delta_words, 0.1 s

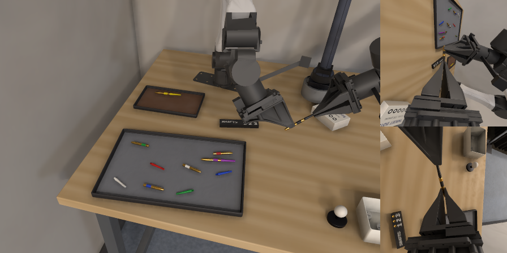R 232 483 587, 50 78 -38, 0 -43 -90, 6. L 294 460 594, -87 50 1, -48 -84 26, 3. Camera 1398, 0 64 77, 100 0 0

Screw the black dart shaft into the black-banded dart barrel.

R right 0 close 5 L right 1 down 1 tipnear 1 cw 1 open 13
